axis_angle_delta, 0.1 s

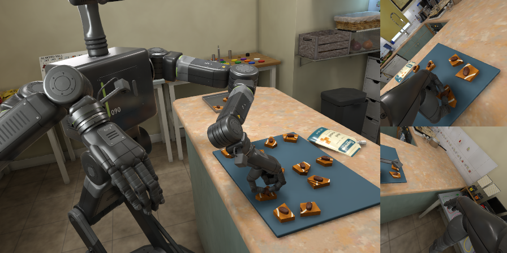R 401 -269 1132, 0 0 -100, 100 0 0, 96, tips 15 -12 123, 21 106 124, 4 106 125, -13 107 122, -28 104 102. L 513 79 932, 0 0 -100, -76 -64 0, 3, tips 18 -32 107, 18 -57 109, 7 -44 74, -10 -40 66, -22 -39 60. Base. Camera 781 -538 1458, -58 69 -42, 79 60 -10

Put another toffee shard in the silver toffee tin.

right position: 0.0 0.0 0.0
left position: -0.1 0.0 0.8; rotation: 0.56 0.83 0.01 0.1; gripper: 0.0; thumb: 0.0 -0.6 -0.3; index: 0.1 0.6 -0.4; middle: 0.0 0.0 -0.3; ring: 0.0 0.0 -0.3; little: 0.1 0.0 -0.3
base: 0.0 0.0 0.0
